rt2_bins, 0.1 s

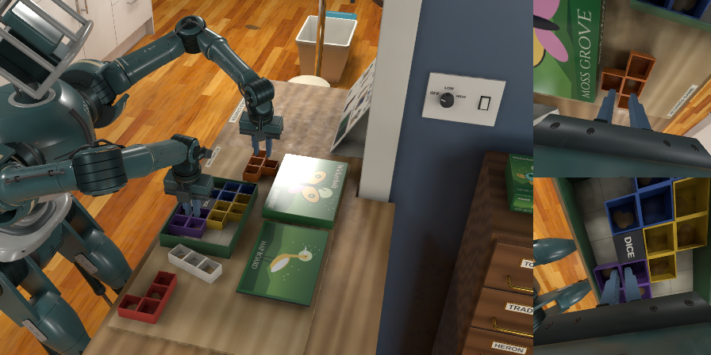R 381 47 40, 0 13 -99, 100 1 0, 11. L 490 315 76, 0 19 -98, -100 -1 0, 24. Base. Camera 846 -1043 992, -20 79 -58, 97 25 1

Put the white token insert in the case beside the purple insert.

0 128 128 132 128 128 128 211 128 128 128 128 128 128 199 128 128 128
